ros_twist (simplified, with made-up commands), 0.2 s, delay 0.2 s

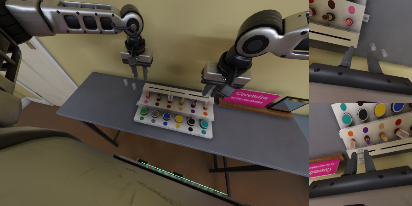R 410 -94 150, 15 1 -99, -8 100 0, 19. L 444 198 127, 5 0 -100, -7 100 0, 35. Base. Head 18 55. Camera 108 22 443, 54 18 -82, 31 -95 0

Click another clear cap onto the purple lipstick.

right_twist: {linear: {x: -0.003, y: 0.009, z: -0.034}, angular: {x: 0.00, y: -0.03, z: -0.01}}
right_gripper: {position: 0.009}
left_twist: {linear: {x: 0.058, y: 0.212, z: -0.055}, angular: {x: 0.01, y: 0.06, z: 0.00}}
left_gripper: {position: 0.035}
cmd_vel: {linear: {x: 0.000, y: 0.000}, angular: {z: 0.00}}
head: {pan: 0.00, tilt: 0.00}
